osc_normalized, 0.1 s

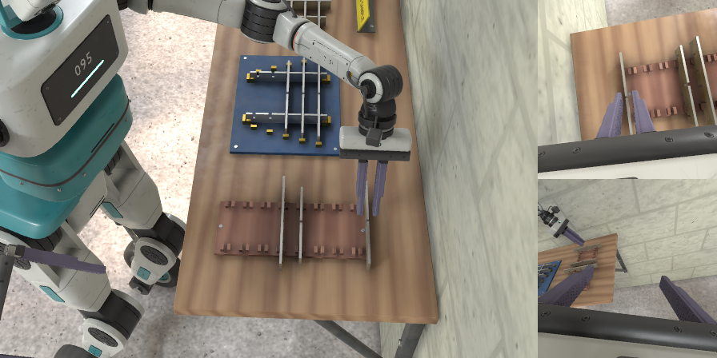R 360 -360 1076, 72 42 -55, 24 -89 -38, 128. L 651 115 891, 12 -36 -93, -94 -34 0, 19. Base. Camera 781 -628 1921, -26 56 -79, 92 40 -2

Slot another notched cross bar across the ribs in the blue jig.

[0.000, 0.000, 0.000, 0.000, 0.000, 0.000, -1.00, -0.001, -0.004, -0.003, 0.000, 0.000, 0.000, 0.71, 0.000, 0.000, 0.000]
